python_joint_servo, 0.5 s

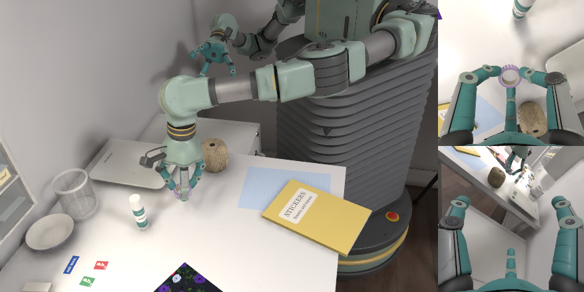R joints 1 40 9 139 -125 69 -130, 430 -189 234, 65 71 -27, 76 -64 12, 142, tips 0 -82 147, 71 41 147, -71 41 147. L joints 97 18 -105 49 -107 92 -44, 688 183 182, 14 -2 -99, 68 -73 11, 35, tips 0 24 146, 23 -13 146, -22 -12 146. Torso joints 199. Camera 872 837 811, -32 -72 -61, -88 47 -9
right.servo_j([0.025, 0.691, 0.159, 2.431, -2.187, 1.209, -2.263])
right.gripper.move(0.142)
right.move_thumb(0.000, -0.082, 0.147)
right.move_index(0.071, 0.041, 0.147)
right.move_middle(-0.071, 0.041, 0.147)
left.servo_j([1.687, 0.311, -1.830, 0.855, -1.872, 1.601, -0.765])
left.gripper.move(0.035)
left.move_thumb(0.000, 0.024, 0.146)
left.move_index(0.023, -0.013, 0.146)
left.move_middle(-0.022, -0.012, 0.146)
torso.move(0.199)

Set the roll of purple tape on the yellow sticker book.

right.servo_j([0.027, 0.691, 0.158, 2.430, -2.188, 1.209, -2.263])
left.servo_j([1.805, 0.688, -1.844, 1.525, -1.973, 1.629, -0.281])
left.gripper.move(0.020)
left.move_thumb(0.000, 0.015, 0.142)
left.move_index(0.010, -0.006, 0.140)
left.move_middle(-0.010, -0.006, 0.141)
